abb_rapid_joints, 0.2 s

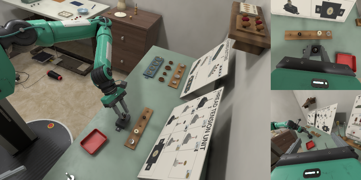R joints 43 47 -52 117 -74 24 -32, 551 -38 207, 30 95 -7, 94 -30 -17, 110. L joints 44 79 -58 130 -136 62 58, 529 378 83, 61 0 -79, 0 -100 0, 32. Torso joints 536. Camera 795 40 695, -37 59 -72, 79 60 8
T_ROB_R: MoveAbsJ [43.1,46.7,-51.9,117.4,-74.3,23.7,-31.8], vmax, fine, tool0;
T_ROB_R: g_MoveTo 110.0;
T_ROB_L: MoveAbsJ [43.7,79.3,-57.6,129.5,-136.3,61.5,58.4], vmax, fine, tool0;
T_ROB_L: g_MoveTo 32.3;
Set_torso [536.1];

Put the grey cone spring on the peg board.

T_ROB_L: MoveAbsJ [43.2,79.2,-57.9,129.3,-137.0,61.0,58.6], vmax, fine, tool0;
